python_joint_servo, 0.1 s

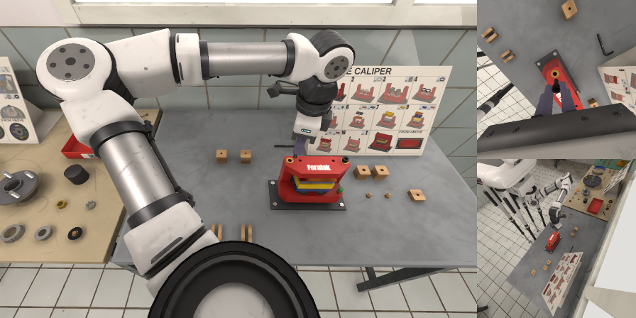R joints -40 111 79 123 66 86 -153, 586 -171 211, 0 -1 -100, 93 -36 0, 15. Torso joints 671. Base. Head -3 52. Camera 245 -3 606, 62 -3 -79, -5 -100 0
arm.servo_j([-0.694, 1.945, 1.386, 2.141, 1.157, 1.509, -2.670])
arm.gripper.move(0.015)
torso.move(0.671)
base.move(0.000, 0.000, 0.000)
head.move(-0.051, 0.906)

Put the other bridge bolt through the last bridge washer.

arm.servo_j([-0.728, 1.939, 1.395, 2.165, 1.165, 1.500, -2.682])
arm.gripper.move(0.000)
